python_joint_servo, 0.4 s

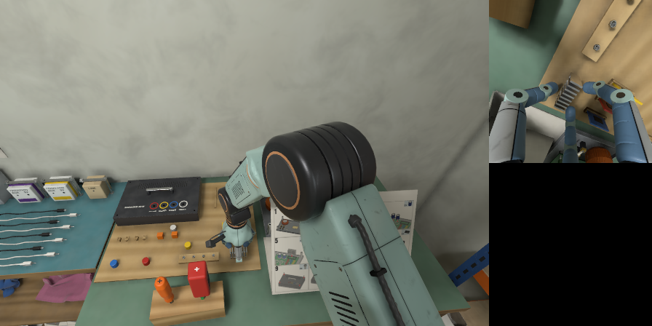R joints -25 43 99 -4 33 24, 455 224 46, -1 0 -100, 100 8 -1, 45, tips 0 -31 146, 26 15 146, -26 15 146. Torso joints 301. Base. Camera 55 209 762, 75 -1 -66, -2 -100 0
arm.servo_j([-0.439, 0.752, 1.728, -0.076, 0.576, 0.425])
arm.gripper.move(0.045)
arm.move_thumb(0.000, -0.031, 0.146)
arm.move_index(0.026, 0.015, 0.146)
arm.move_middle(-0.026, 0.015, 0.146)
torso.move(0.301)
base.move(0.000, 0.000, 0.000)

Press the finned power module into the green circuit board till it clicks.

arm.gripper.move(0.031)
arm.move_thumb(0.000, -0.022, 0.146)
arm.move_index(0.020, 0.012, 0.146)
arm.move_middle(-0.020, 0.012, 0.147)
